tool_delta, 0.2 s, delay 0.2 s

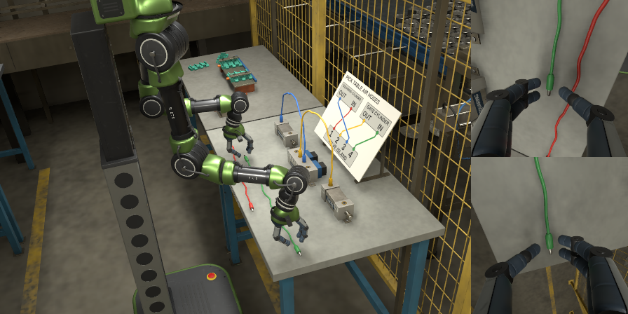R 96 1092 1171, 22 97 5, 94 -23 25, 27, tips 0 -23 146, 12 22 147, -12 22 147. L -62 1094 1731, 28 96 8, -92 29 -26, 28, tips 0 23 145, 12 -22 147, -12 -22 147. Base. Camera 2003, -5 54 84, 100 9 0

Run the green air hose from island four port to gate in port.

R500502525517501498500t500500500i500500500m500500500 L504498524488501501501t500500501i500500500m500500500 B500500500
